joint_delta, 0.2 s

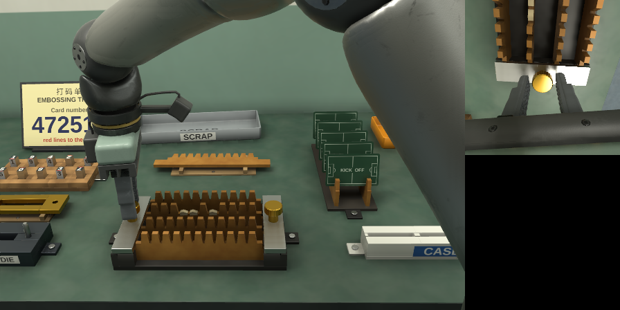R joints -70 28 -21 90 11 65 127, 355 443 867, 0 0 -100, -99 -15 0, 33. Torso joints 342. Camera -205 260 1239, 88 5 -47, 4 -100 -3

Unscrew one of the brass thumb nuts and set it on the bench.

R500500500500500500501467
